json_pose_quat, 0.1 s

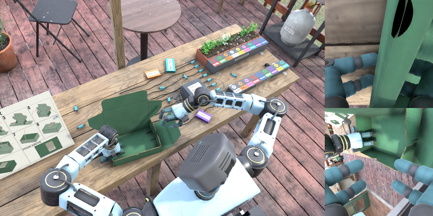R 420 -66 177, 10 75 -66, -8 -65 -75, 40, tips 19 -28 112, 19 29 113, -19 27 112, -19 -28 112. L 451 189 -1, 1 4 -100, 3 -100 -4, 4, tips 18 13 107, 19 -7 106, -19 -13 107, -19 7 106. Base. Camera -77 274 1171, 48 -31 -82, -46 -88 7
{"right": {"position": [0.420, -0.066, 0.177], "rotation": [0.413, -0.908, 0.059, -0.030], "gripper": 0.040, "thumb": [0.019, -0.028, 0.112], "index": [0.019, 0.029, 0.113], "middle": [-0.019, 0.027, 0.112], "ring": [-0.019, -0.028, 0.112]}, "left": {"position": [0.451, 0.189, -0.001], "rotation": [0.018, -1.000, -0.014, -0.005], "gripper": 0.004, "thumb": [0.018, 0.013, 0.107], "index": [0.019, -0.007, 0.106], "middle": [-0.019, -0.013, 0.107], "ring": [-0.019, 0.007, 0.106]}, "base": [0.000, 0.000, 0.000]}

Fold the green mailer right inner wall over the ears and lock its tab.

{"right": {"position": [0.413, -0.123, 0.163], "rotation": [0.434, -0.899, 0.055, -0.028], "gripper": 0.039, "index": [0.019, 0.028, 0.112]}, "left": {"position": [0.450, 0.188, -0.012], "rotation": [0.016, -1.000, -0.015, 0.000], "gripper": 0.000, "thumb": [0.018, 0.009, 0.104], "index": [0.019, 0.000, 0.102], "middle": [-0.019, -0.005, 0.101], "ring": [-0.019, 0.002, 0.102]}}
